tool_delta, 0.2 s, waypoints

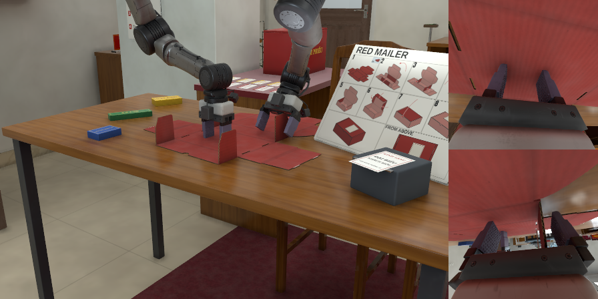R 144 378 1321, -38 83 -41, 74 0 -68, 94. L -28 393 1308, 0 100 0, 74 0 -68, 56. Base. Camera 1208, 0 32 95, 100 1 0

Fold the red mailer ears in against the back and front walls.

R501502502500500500500 L501500506500500500501 B500500500
